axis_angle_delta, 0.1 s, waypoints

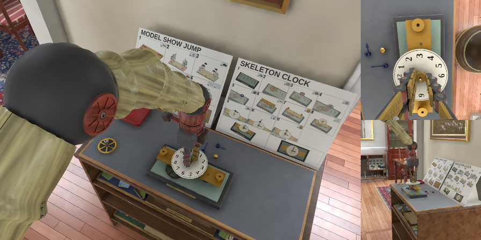R 644 -52 129, 1 0 -100, -100 2 -1, 19. Base. Camera 200 -225 895, 58 27 -77, 44 -90 1

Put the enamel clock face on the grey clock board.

position: 0.1 -0.3 3.6; rotation: -0.14 -0.73 0.66 0.3; gripper: 1.0
base: 0.0 0.0 0.0
